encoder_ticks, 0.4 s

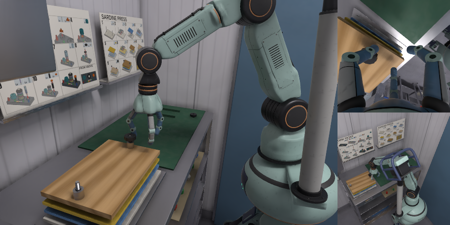R joints -30 16 101 -5 56 -156, 407 228 1047, 1 0 -100, -99 -14 -1, 70, tips 0 -46 147, 36 20 147, -36 21 147. Torso joints 280. Base. Camera 122 816 1381, 32 -88 -36, -94 -35 4
1710,2227,3200,1995,2687,275,70,0,-46,147,36,20,147,-36,21,147,280,0,0,2048

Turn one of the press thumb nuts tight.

1670,2255,3161,1995,2702,306,64,0,-38,146,36,20,147,-36,21,147,280,0,1,2049
